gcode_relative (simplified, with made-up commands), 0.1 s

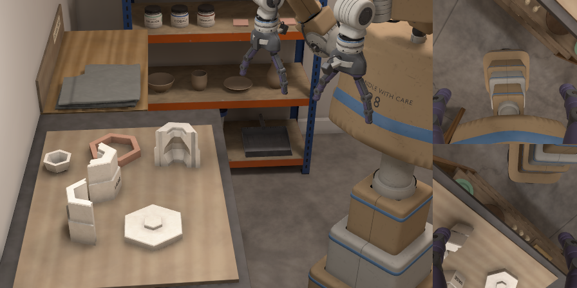R 300 -280 298, 0 0 -100, 0 100 0, 126, tips 0 -74 146, 0 74 147. L 346 4 351, 0 0 -100, 0 -100 0, 126, tips 0 75 146, 0 -74 147. Base. Camera 1526 754 1122, -60 -59 -54, -71 71 1

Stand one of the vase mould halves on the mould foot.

T1 G91 G1 X0.3 Y-0.5 Z-0.2
T2 G91 G1 X0.3 Y-0.5 Z-0.1
M100 (base) 5.7 -5.6 3.6
